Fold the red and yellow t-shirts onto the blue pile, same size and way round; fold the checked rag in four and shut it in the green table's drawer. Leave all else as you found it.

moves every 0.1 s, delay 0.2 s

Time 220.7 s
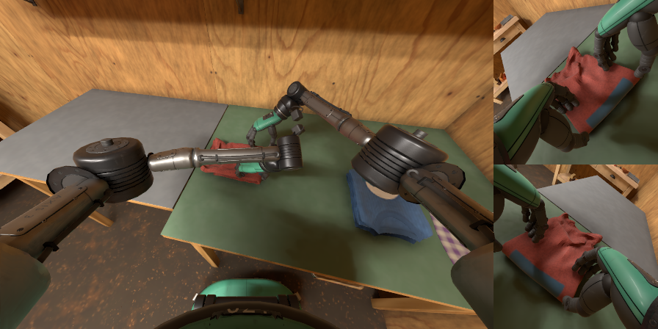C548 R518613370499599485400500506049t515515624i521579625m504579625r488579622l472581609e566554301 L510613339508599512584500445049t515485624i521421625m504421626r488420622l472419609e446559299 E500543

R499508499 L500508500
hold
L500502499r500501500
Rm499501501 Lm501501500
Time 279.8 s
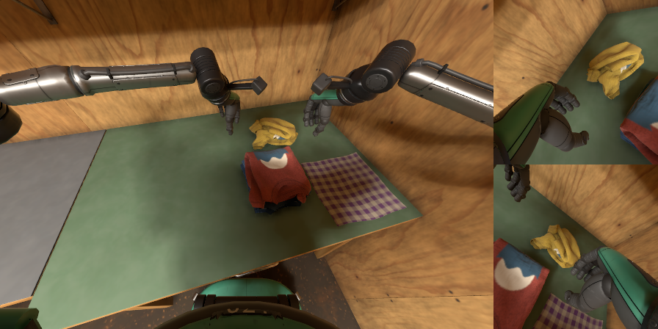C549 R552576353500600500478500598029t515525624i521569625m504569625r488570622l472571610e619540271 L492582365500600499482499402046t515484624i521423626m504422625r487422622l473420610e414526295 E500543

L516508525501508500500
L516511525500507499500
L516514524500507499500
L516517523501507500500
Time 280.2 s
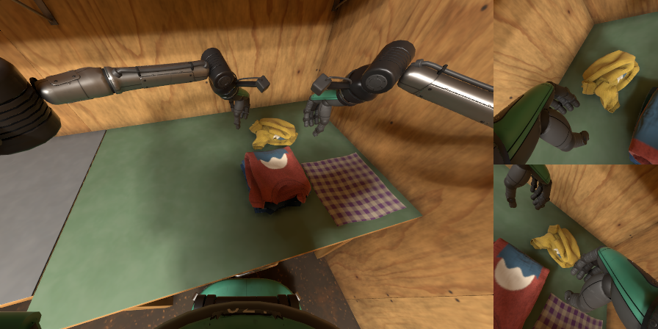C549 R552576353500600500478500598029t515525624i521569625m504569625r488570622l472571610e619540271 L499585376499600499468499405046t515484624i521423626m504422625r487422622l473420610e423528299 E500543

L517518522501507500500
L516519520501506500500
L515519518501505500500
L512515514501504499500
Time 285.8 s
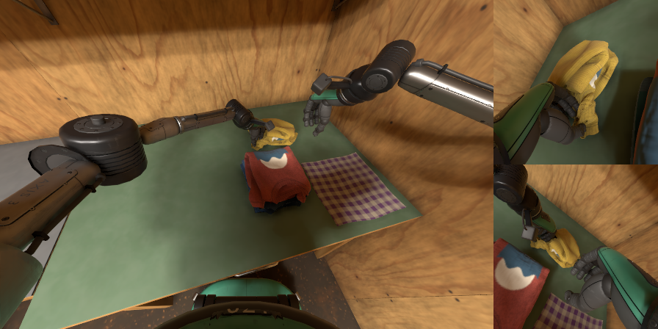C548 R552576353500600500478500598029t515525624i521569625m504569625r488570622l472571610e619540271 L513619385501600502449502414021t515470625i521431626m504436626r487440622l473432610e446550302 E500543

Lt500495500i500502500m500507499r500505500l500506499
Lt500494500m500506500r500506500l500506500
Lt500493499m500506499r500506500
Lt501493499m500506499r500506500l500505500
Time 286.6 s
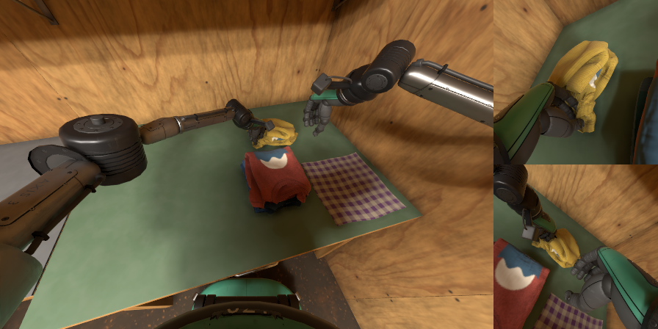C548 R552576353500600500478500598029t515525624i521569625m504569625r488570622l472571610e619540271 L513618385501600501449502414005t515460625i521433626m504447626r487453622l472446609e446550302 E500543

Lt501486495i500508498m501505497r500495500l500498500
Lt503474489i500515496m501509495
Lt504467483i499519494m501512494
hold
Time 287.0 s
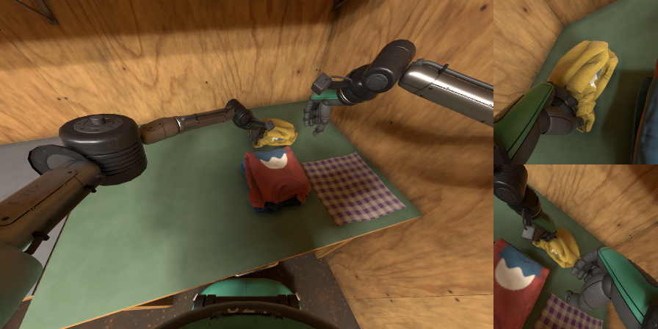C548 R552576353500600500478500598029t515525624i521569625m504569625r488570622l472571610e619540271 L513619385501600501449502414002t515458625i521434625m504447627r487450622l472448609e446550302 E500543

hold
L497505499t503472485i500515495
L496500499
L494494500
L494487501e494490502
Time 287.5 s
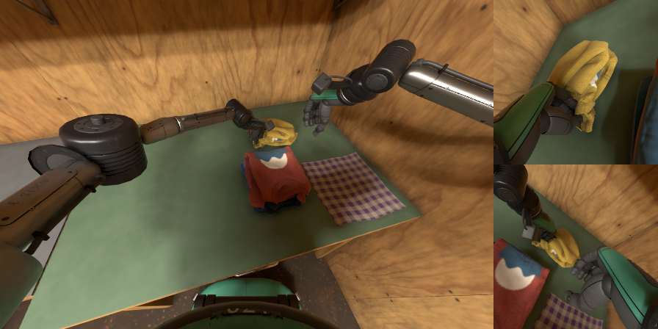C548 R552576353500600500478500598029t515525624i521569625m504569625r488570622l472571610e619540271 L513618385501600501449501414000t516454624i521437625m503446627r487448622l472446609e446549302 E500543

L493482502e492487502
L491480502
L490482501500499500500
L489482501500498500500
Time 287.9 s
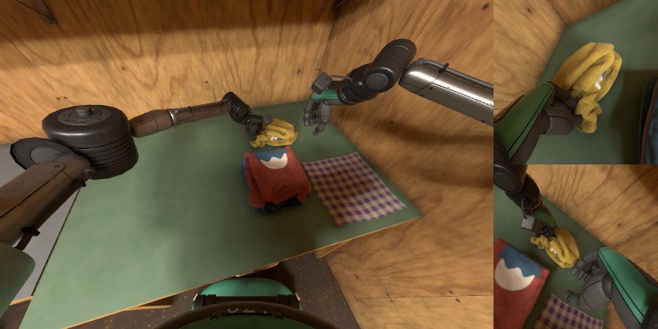C549 R552576353500600500478500598029t515525624i521569625m504569625r488570622l472571610e619539271 L510613385500600500449500414000t516453623i521438625m503446627r487448622l472446609e443546302 E500543

L487483501499497500500
L486484501499497500500
L485485500500497500500
L483486500500497500500
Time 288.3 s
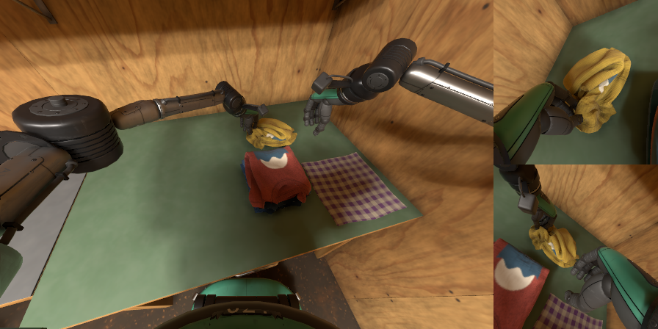C549 R552576353500600500478500598029t515525624i521569625m504569625r488570622l472571610e619539271 L505606386500600500452500412000t516453623i521438625m503446627r487448622l472446609e438542302 E500543

L483487499500497500500
L484488499500497500500
L486491499500497500500
L489494499
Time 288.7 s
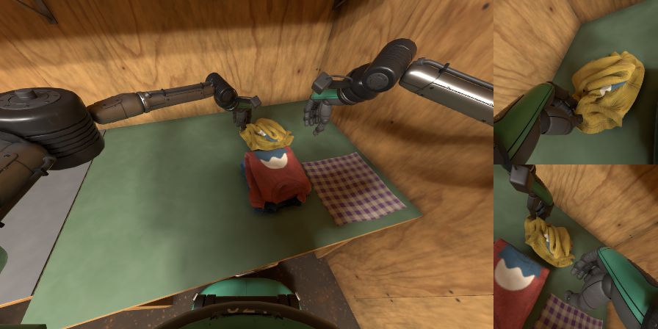C549 R552576353500600500478500598029t515525624i521569625m504569625r488570622l472571610e620539271 L499600386500600500456500410000t516453623i521438625m503446627r487448622l472446609e432539302 E500543

L494497499
hold
hold
L500500500
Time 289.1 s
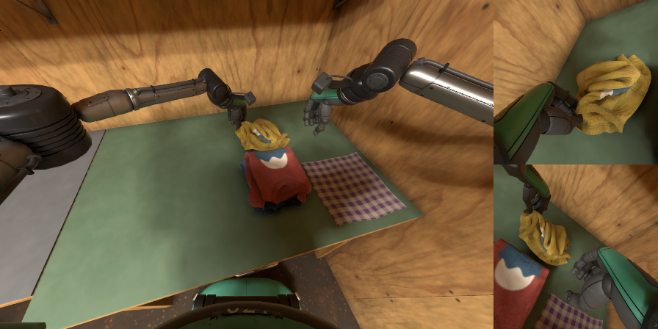C549 R552576353500600500478500598029t515525624i521569625m504569625r488570622l472571610e620539271 L495598385500600500458500409000t516453623i521438625m503446627r487448622l472446609e428538301 E500543

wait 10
L495497500500499500500
L489494501500498500500e493494498
L482491501500497500500e489492497
L478489501500497500500
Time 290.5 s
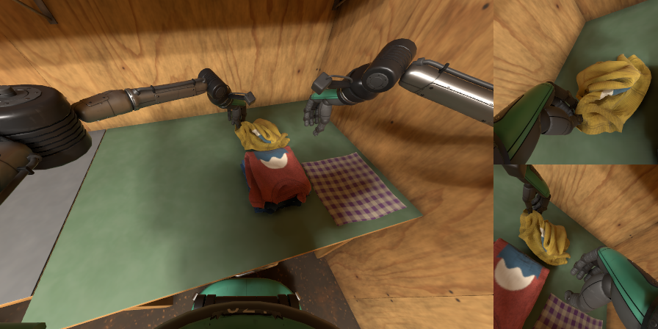C549 R552576353500600500478500598029t515525624i521569625m504569625r488570622l472571610e619539271 L494598385500600500458500409000t516453623i521438625m503446627r487448622l472446609e427538301 E500543

L474489500499497500500
L473488500499496500500
L472487500500496500500
L473487499500496500500
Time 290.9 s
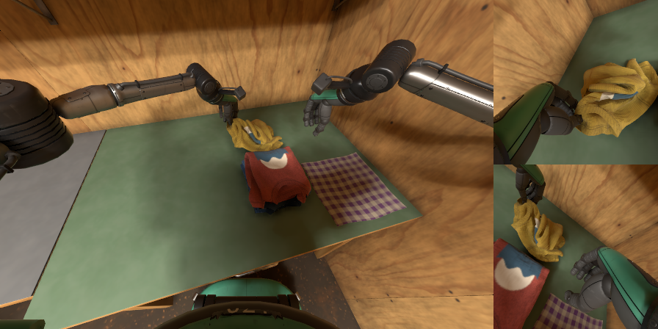C549 R552576353500600500478500598029t515525624i521569625m504569625r488570622l472571610e619540271 L486594386500600500462500408000t516453623i521438625m503446627r487448622l472446609e422535299 E500543

L472489497500496500500
L472489496500496500500e482493491
L472489495500496500500e482492490
L473490495500496500500e483494490
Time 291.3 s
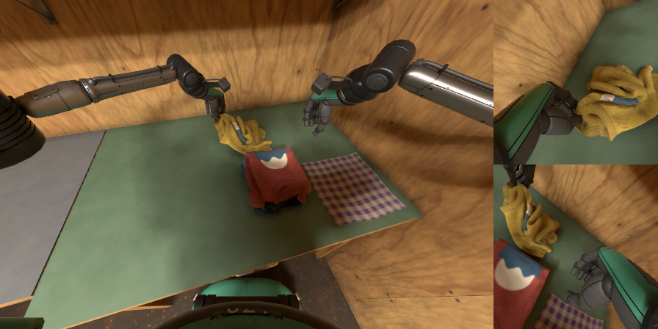C549 R552576353500600500478500598029t515525624i521569625m504569625r488570622l472571610e619540271 L474590385500600500468500405000t516453623i521438625m503446627r487448622l472446609e414533295 E500543

L473491493499496500500e482495488
L473490492499496500500
L473489492500496500500
L473490491500496500500
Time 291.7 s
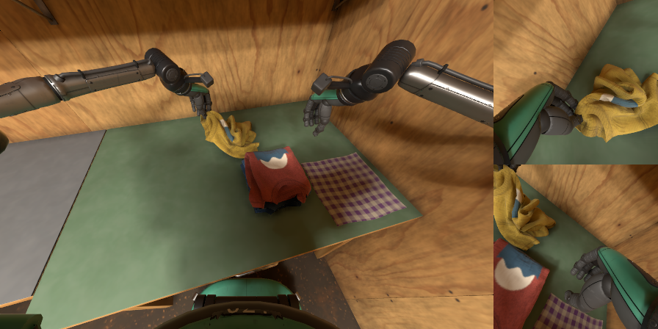C549 R552576353500600500478500598029t515525624i521569625m504569625r488570622l472571610e619540271 L463586383500600500473500404000t516453623i521437625m503446627r487448622l472446609e406531291 E500543

L472490491500496500500
L472490490500496500500
L473490490500496500500
L473491489499496500500
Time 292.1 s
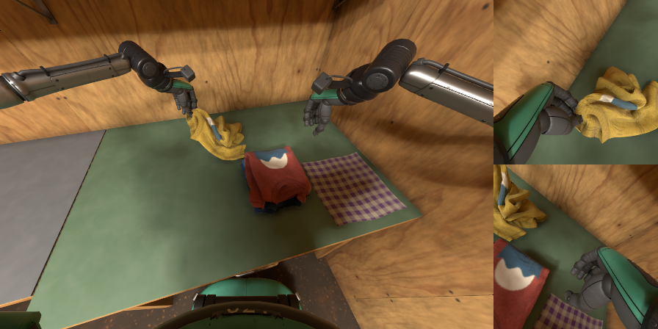C549 R552576353500600500478500598029t515525624i521569625m504569625r488570622l472571610e619540271 L452581379500600500479500402000t516453623i521437625m503446627r487448622l472446609e399529285 E500543

L473492489499496500500e486495484
L473493489500496500500
L473493489500496501500
L473495488499496501500
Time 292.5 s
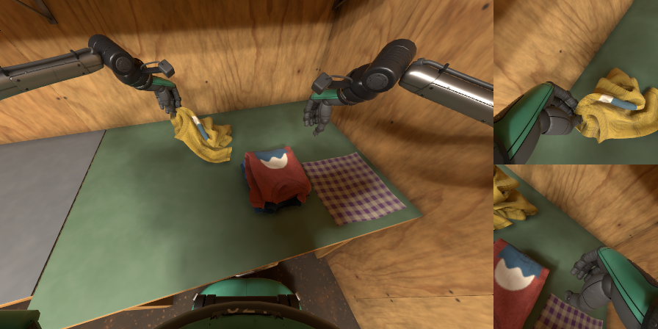C549 R552576353500600500478500598029t515525624i521569625m504569625r488570622l472571610e620540271 L440578375500600500485500401000t516453623i521437625m503446627r487448622l472446609e392528278 E500543

L473496488500496500500
L474498488500496500500
L474499488500496500500
L475500487499497500500
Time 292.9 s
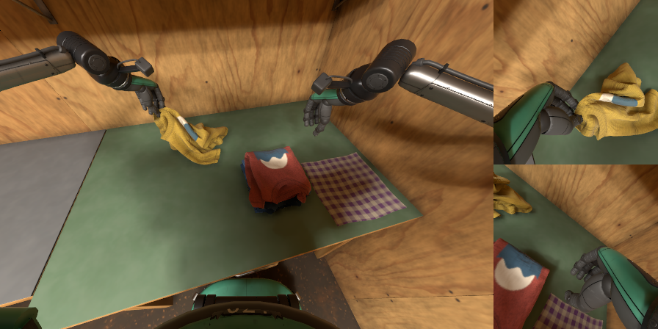C549 R552576353500600500478500598029t515525624i521569625m504569625r488570622l472571610e619540271 L429576370500600500490500400000t516453623i521437625m503446627r487448622l472446609e387528270 E500543

L475500485499497500500
L476499484500497500500
L476499483500497500500
L477500481500497500500
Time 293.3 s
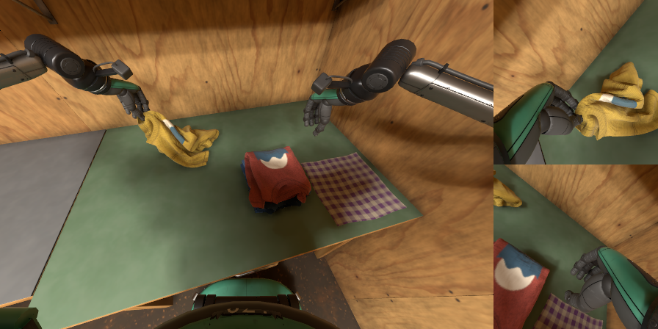C549 R552576353500600500478500598029t515525624i521569625m504569625r488570622l472571610e620540271 L418576365500600499495499400000t516453623i521437625m503446627r487448622l472446609e382529263 E500543

L477500480500497500500
L477499480500497500500
L477499479499497500500
L478500479499497500500
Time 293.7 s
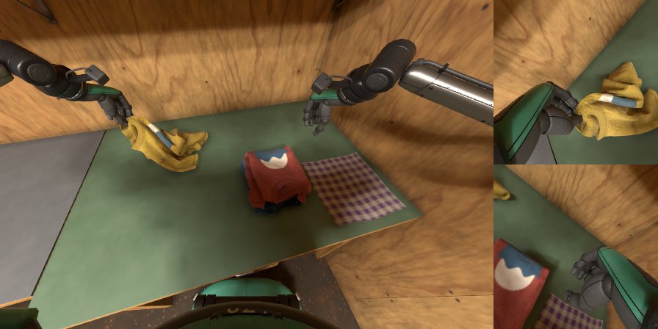C549 R552576353500600500478500598029t515525624i521569625m504569625r488570622l472571610e620540271 L409576357500600500500500400000t516453623i521437625m503446627r487448622l472446609e378531253 E500543

L480500480500497500500
L482499481500497500500
L485499484
L489500488499499500500
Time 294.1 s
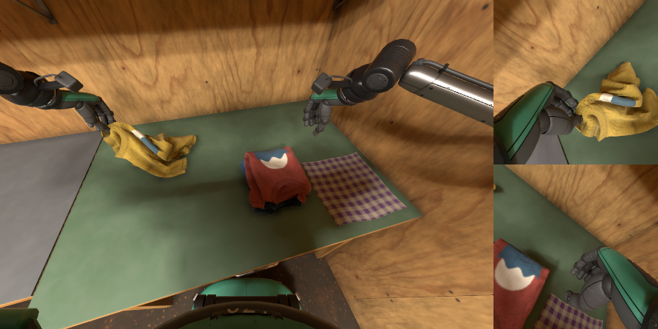C549 R552576353500600500478500598029t515525624i521569625m504569625r488570622l472571610e620540271 L400576349500600500504500400000t516453623i521437625m503446627r487448622l472446609e376532243 E500543

L494500494
L498500498500499500500
hold
hold
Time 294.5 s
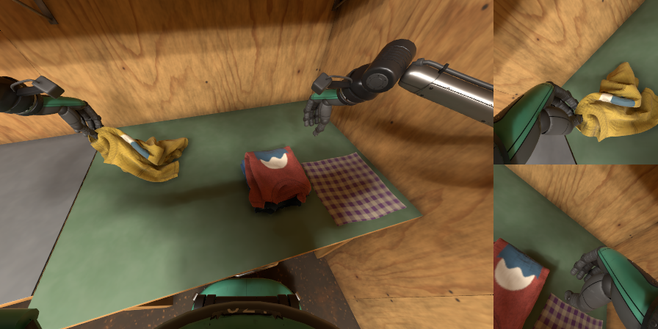C549 R552576353500600500478500598029t515525624i521569625m504569625r488570622l472571610e620540271 L395576344500600499506499400000t516453623i521437625m503446627r487448622l472446609e375533237 E500543

hold
hold
E506500
E525500
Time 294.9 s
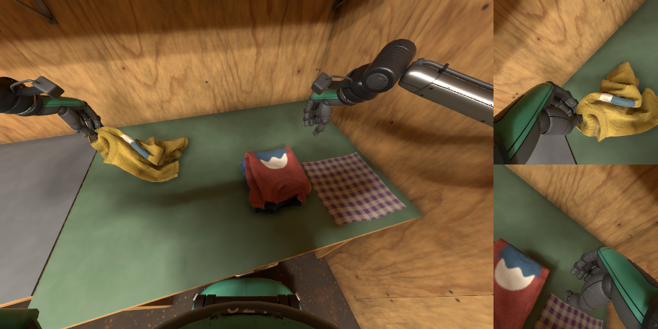C549 R552576353500600500478500598029t515525624i521569625m504569625r488570622l472571610e620540271 L395576344500600500507500400000t516453623i521437625m503446627r487448622l472446609e375533237 E500543

E551500
E568500
E564500
hold
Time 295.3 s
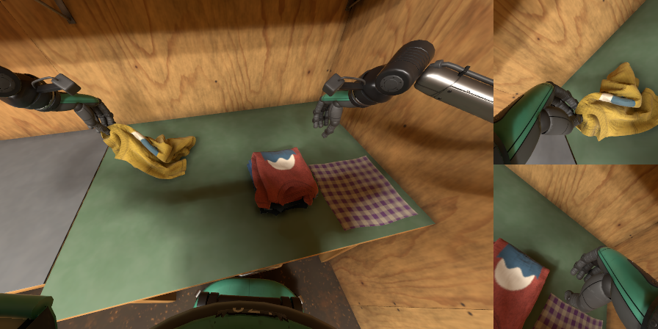C549 R561576349500600500486500599029t515525624i521569625m504569625r488570622l472571610e622540262 L404576352500600500499500400000t516453623i521437625m503446627r487448622l472446609e376533247 E504543

hold
hold
hold
hold
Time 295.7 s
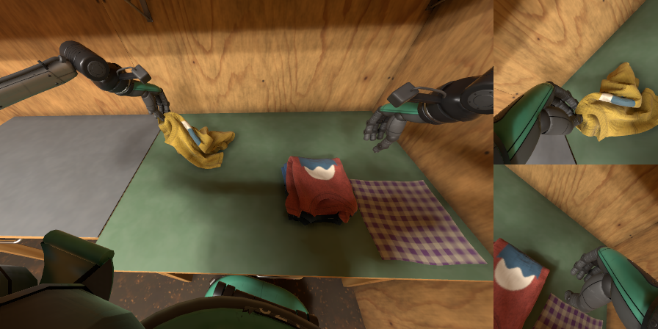C548 R585576334500600500507500600029t515525624i521569625m504569625r488570622l472571610e626540236 L431576370500600500478500402000t516453623i521437625m503446627r487448622l472446609e382533274 E517543

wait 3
L502499501 B499501501
L504499502 B499502502
L506500502500501500500 B498503502
L508500503 B497504503
L511500504500501500500 B496505505
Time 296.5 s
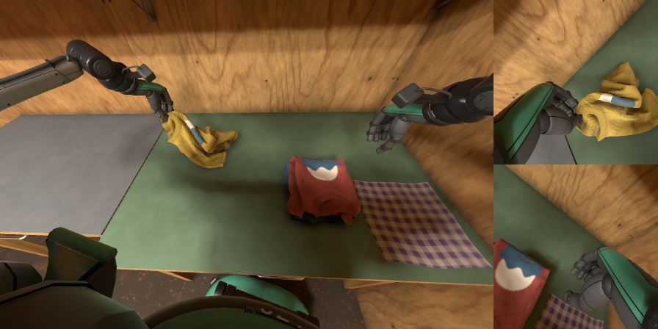C548 R585576333500600500508500600029t515525624i521569625m504569625r488570622l472571610e626540235 L433576371500600500477500403000t516453623i521437625m503446627r487448622l472446609e382533276 E517543

L513499504 B496506506
L515499505500501499500 B495507507
L518499506500502499500 B494508508
L519500507500502500500 B494509509
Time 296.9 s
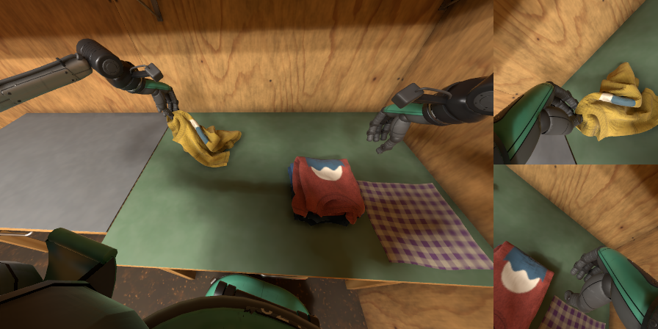C548 R585576333500600500508500600029t515525624i521569625m504569625r488570622l472571610e626540235 L438576373500600500476500403000t516453623i521437625m503446627r487448622l472446609e384533279 E517543

L522499507500502500500e509494517 B493510509
L523499508500502500500 B493511510
L525499508501502500500 B492512511
L526500507501502500500 B492512512
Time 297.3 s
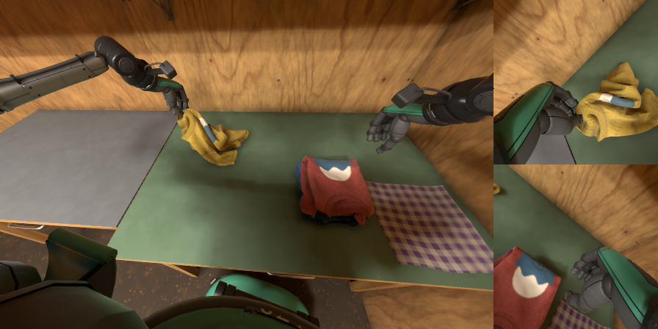C548 R585576333500600500508500600029t515525624i521569625m504569625r488570622l472571610e626540235 L446576376500600499473499404000t516453623i521437625m503446627r487448622l472446609e387532285 E517543

L528500508501503500500 B491513512
L529499508500503500500 B491513513
L531500508500503500500 B490514513
L530500508500502499500 B490514513
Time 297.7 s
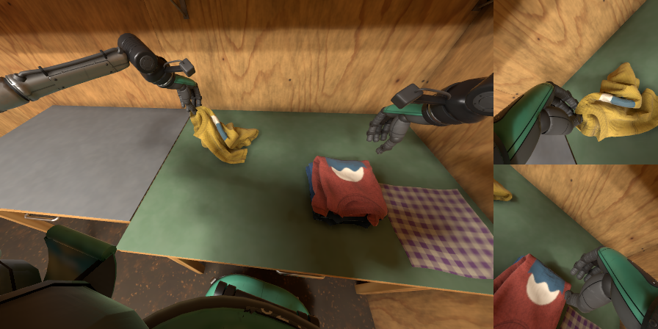C548 R585576333500600500508500600029t515525624i521569625m504569625r488570622l472571610e626540235 L457576379500600500470500405000t516453623i521437625m503446627r487448622l472446609e392530292 E517543

L532499508500502499500 B490514513
L532499508500503500500 B490514514
L533499507501503500500e522493518 B490515514
L533500507501503500500e521495516 B490515514
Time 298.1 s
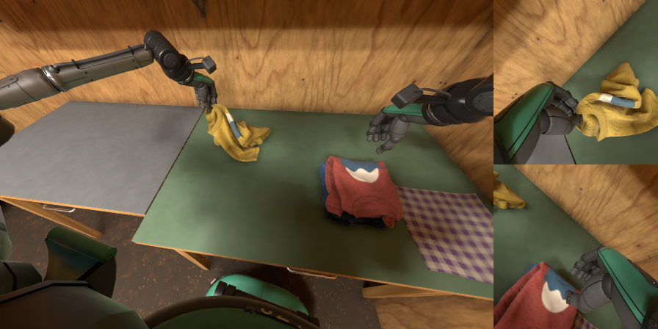C548 R585576333500600500508500600029t515525624i521569625m504569625r488570622l472571610e626540235 L469576383500600499467499406000t516453623i521437625m503446627r487448622l472446609e400529300 E517543

L532499507501503500500e524497517 B490515514
L532501506500503500500e523499515 B489514514
L532498506 B490514514
L531500505500502500500 B490514514
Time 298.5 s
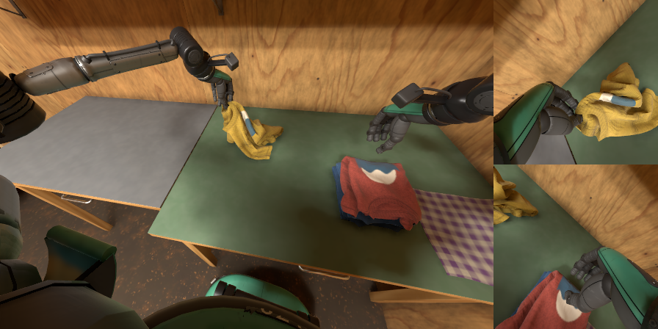C548 R585576333500600500508500600029t515525624i521569625m504569625r488570622l472571610e626540235 L483576386500600500462499407000t516453623i521437625m503446627r487448622l472446609e409527307 E517543

L531498505501503500500 B491514513
L529500505500503500500 B491513512
L528500504500502499500 B491512512
L527500504500502499500 B491512511
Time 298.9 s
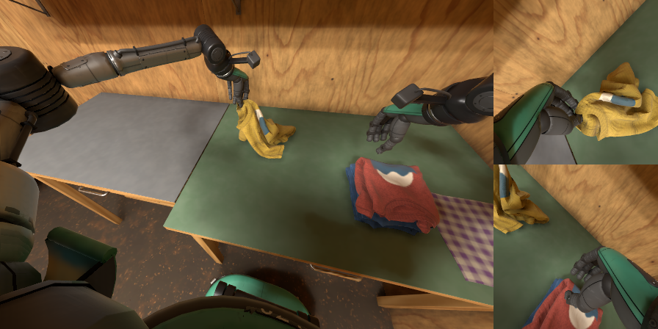C548 R585576333500600500508500600029t515525624i521569625m504569625r488570622l472571610e626540235 L496576388500600500459499409000t516453623i521437625m503446627r487448622l472446609e419527313 E517543

L525499503501502500500 B492511511
L523498503501502500500 B493511510
L521500503 B494510509
L520500502500502500500e516497503 B494509508
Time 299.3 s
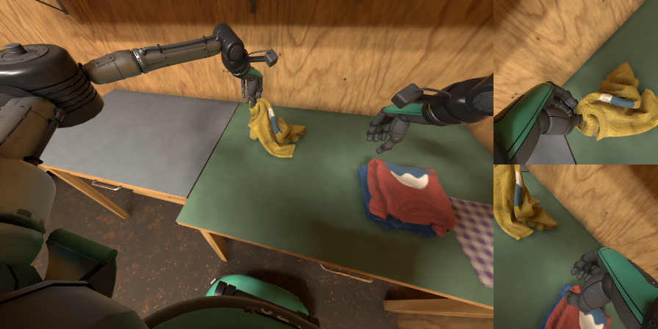C548 R585576333500600500508500600029t515525624i521569625m504569625r488570622l472571610e626540235 L507576390500600500456500410000t516453623i521437625m503446627r487448622l472446609e428527317 E517543

L518500502 B495507508
L516499501 B495507507
L513499501501501500500 B496506505
L510500501 B497505504
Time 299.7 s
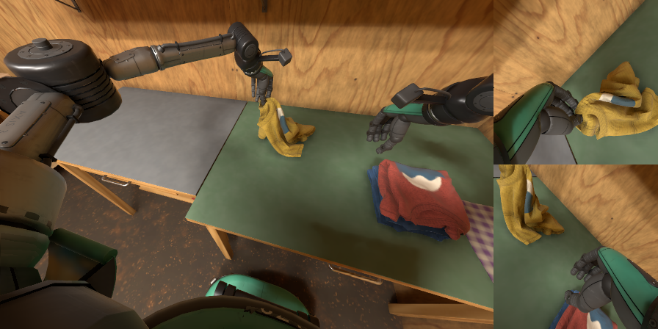C548 R585576333500600500508500600029t515525624i521569625m504569625r488570622l472571610e626540235 L515576391500600499454499411000t516453623i521437625m503446627r487448622l472446609e436527318 E517543

L507499501 B498503503
L506499500 B498502502
L504500500500501500500
hold
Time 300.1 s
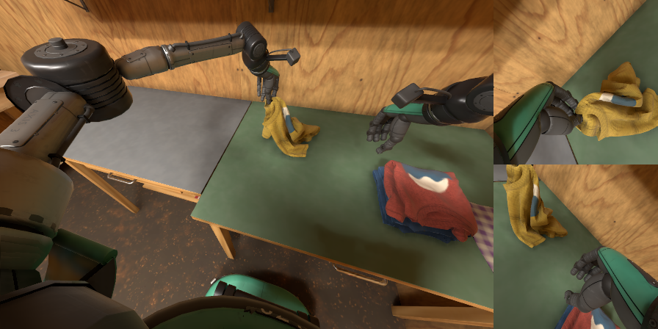C548 R585576333500600500508500600029t515525624i521569625m504569625r488570622l472571610e626540235 L520576392500600500453500412000t516453623i521437625m503446627r487448622l472446609e440527319 E517543

hold
hold
hold
hold
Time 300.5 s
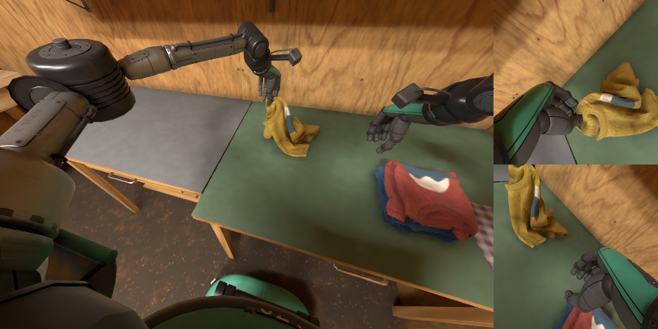C548 R585576333500600500508500600029t515525624i521569625m504569625r488570622l472571610e626540235 L521576392500600500452500412000t516453623i521437625m503446627r487448622l472446609e440527319 E517543

hold
E493499
E473496
E448491
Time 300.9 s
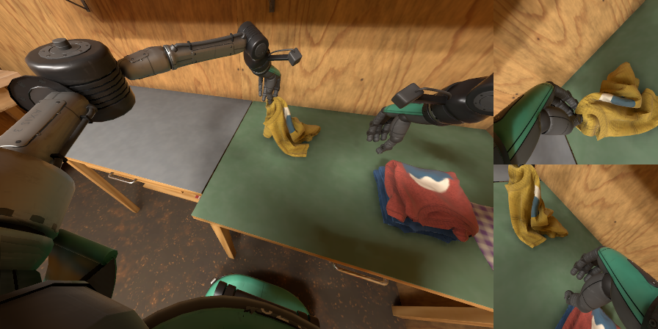C548 R585576333500600500508500600029t515525624i521569625m504569625r488570622l472571610e626540235 L521576392500600500452500412000t516453623i521437625m503446627r487448622l472446609e440527319 E517543

E432489
E438490
hold
hold
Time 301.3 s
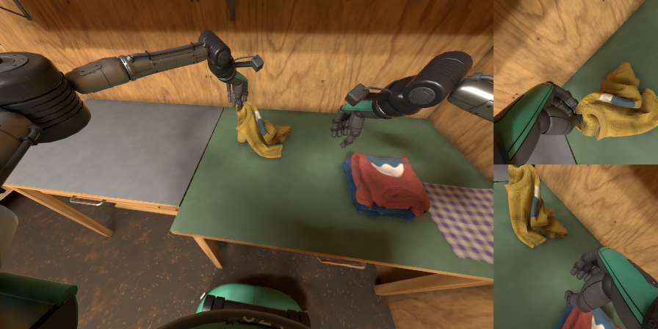C547 R564577347500600500488500599029t515525624i521569625m504569625r488570622l472571610e623540259 L489577392500600500470500404000t516453623i521437625m503446627r487448622l472446609e425528305 E506541

hold
hold
hold
hold
hold
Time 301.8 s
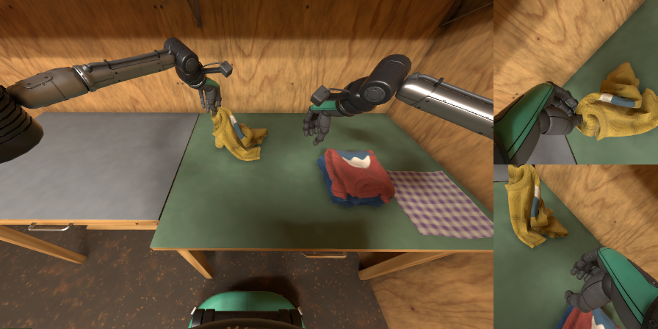C546 R552577352500600500478500598029t515525624i521569625m504569625r488570622l472571610e620540270 L473577389500600500480500402000t516453623i521437625m503446627r487448622l472446609e418528296 E500540

hold
L502495497501498500500
L504490495503496500500
L505484491504493500500
L506480489505491500500
L507478487506490500500
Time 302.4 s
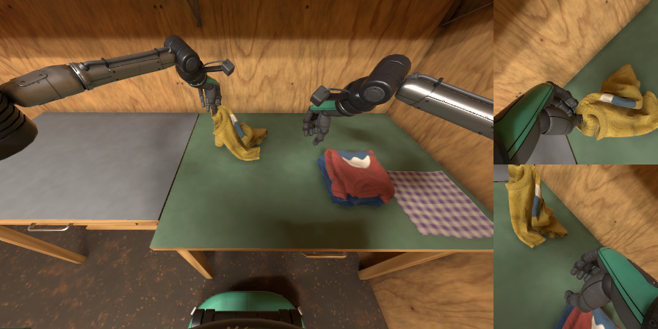C546 R552577352500600500478500598029t515525624i521569625m504569625r488570622l472571610e620540270 L474574388500600503484502401000t516453623i521437625m503446627r487448622l472446609e417527296 E500540

L508477486506489500500
L509477484506489500500
L509478483506489500500
L509479483506489500500e501485497
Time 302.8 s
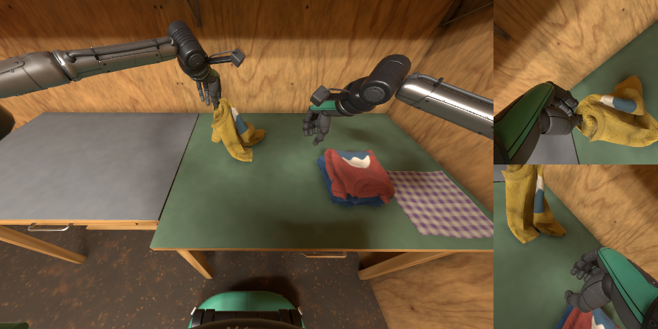C546 R552577352500600500478500598029t515525624i521569625m504569625r488570622l472571610e620540270 L477565383499599511499511401000t516453623i521437625m503446627r487448622l472446609e415522294 E500540

L509480483506489500500
L509480482506489501500
L510481482506488502500
L510482481506488502500
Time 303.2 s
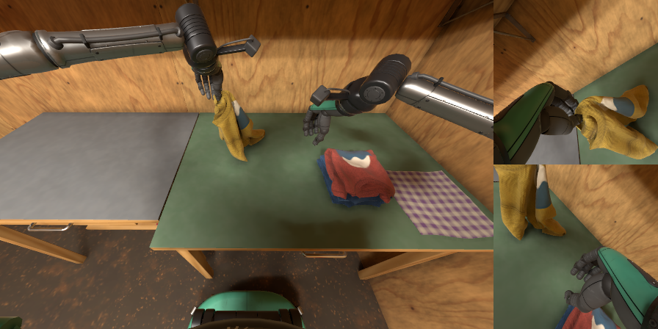C546 R552577352500600500478500598029t515525624i521569625m504569625r488570622l472571610e620540270 L481557376497598520514520403000t517452623i521437625m503446627r487448622l472446609e415517293 E500540

L510482480506488503500
L510483479505488503500
L510483479505488503500
L510484479506488503500e519484501
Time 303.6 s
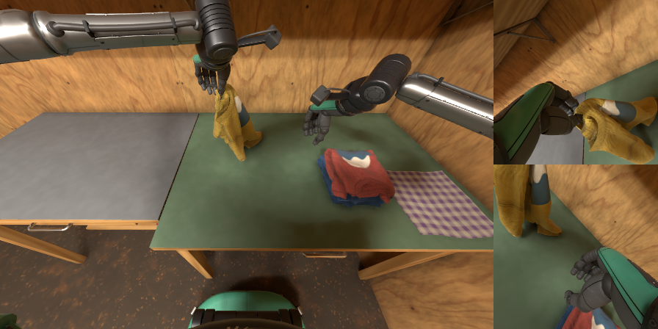C546 R552577352500600500478500598029t515525624i521569625m504569625r488570622l472571610e620540270 L485549369490595528530530409000t517452623i521437625m503446627r487448622l472446609e419512293 E500540

L511484478506489503500
L510486478505489503500
L509488479504490503500e520487500
L507490483504491502500e519485498
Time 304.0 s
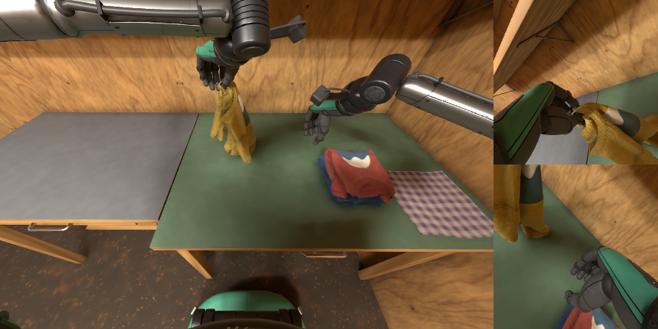C546 R552577352500600500478500598029t515525624i521569625m504569625r488570622l472571610e620540270 L489543360482592534543538418000t517451623i521437625m504448626r487448622l472446609e426506294 E500540

L506493488503494501500e514485496
L503496493501497501500
hold
hold
